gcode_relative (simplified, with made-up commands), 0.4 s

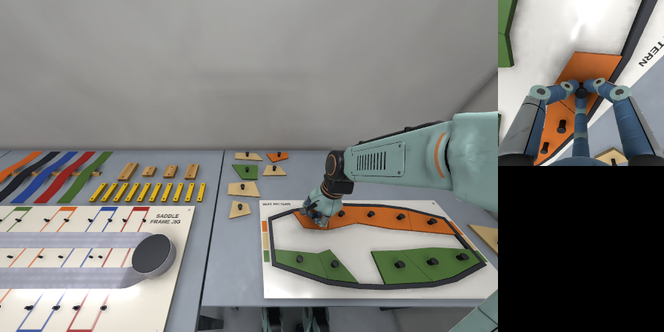R 340 -16 32, 1 1 -100, 100 0 1, 9, tips 0 -12 146, 11 6 147, -12 6 146. Base. Head 0 46. Camera 67 210 562, 70 0 -72, 0 -100 0

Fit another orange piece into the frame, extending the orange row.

G91 G1 X1.8 Y-1.7 Z-1.0 A0.0 B0.0 C0.0 S14.6
M100 (thumb) 0.0 -11.1 4.3
M100 (index) 13.6 7.7 6.1
M100 (middle) -12.4 6.7 5.1
